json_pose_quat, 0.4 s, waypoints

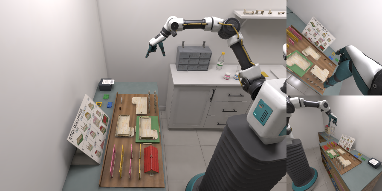R 497 -527 568, -1 0 -100, 100 -2 -1, 71, tips 15 -12 123, 15 104 124, 6 44 75, -10 40 66, -21 39 60. Base. Camera 761 528 1119, -13 -76 -63, -99 17 0
{"arm": {"position": [0.497, -0.527, 0.568], "rotation": [0.003, -0.714, -0.701, 0.004], "gripper": 0.071, "thumb": [0.015, -0.012, 0.123], "index": [0.015, 0.104, 0.124], "middle": [0.006, 0.044, 0.075], "ring": [-0.010, 0.040, 0.066], "little": [-0.021, 0.039, 0.060]}, "base": [0.000, 0.000, 0.000]}

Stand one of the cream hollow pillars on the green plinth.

{"arm": {"position": [0.438, -0.624, 0.466], "rotation": [0.032, -0.751, -0.659, 0.027], "index": [0.015, 0.105, 0.124], "ring": [-0.010, 0.041, 0.066]}}
